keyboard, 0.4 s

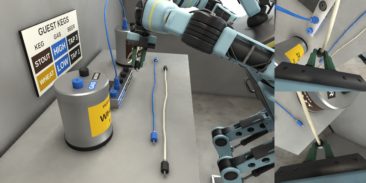R 129 303 1370, -20 91 37, -76 -38 52, 24. L 1 343 800, -17 96 -22, 96 21 20, 24. Base. Camera 546, 0 51 86, 100 -1 0

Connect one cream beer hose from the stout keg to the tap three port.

R> a15 r36 s18 k9 e10 j9 x24 L> d2 r12 w54 i11 q6 j4 x24
